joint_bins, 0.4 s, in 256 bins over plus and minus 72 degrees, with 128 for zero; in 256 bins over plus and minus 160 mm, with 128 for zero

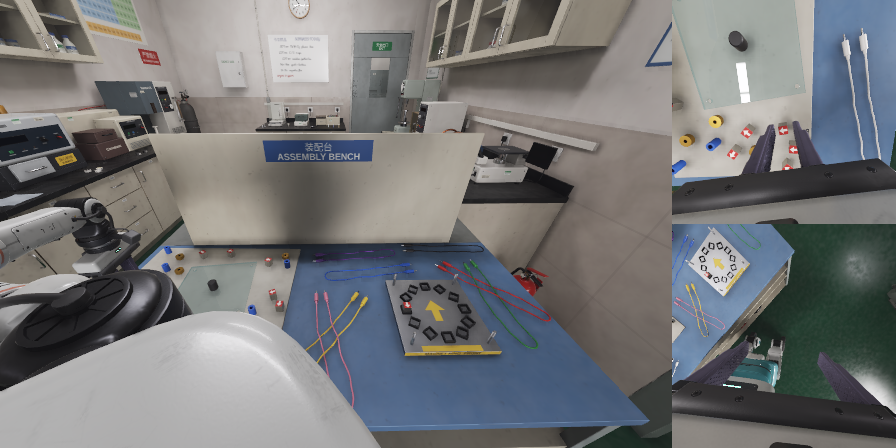R joints 149 32 -99 85 -40 115 -119, 334 -163 525, 0 0 -100, 0 -100 0, 128. L joints 93 137 -103 69 -87 80 -99, -72 746 78, 1 -1 -100, -50 -86 0, 33. Torso joints 403. Base. Head 54 32. Camera 123 72 574, 50 68 -53, 81 -59 0

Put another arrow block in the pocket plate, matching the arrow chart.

128 128 128 128 128 128 128 255 132 125 123 119 128 125 122 66 128 128 128 128 128 128
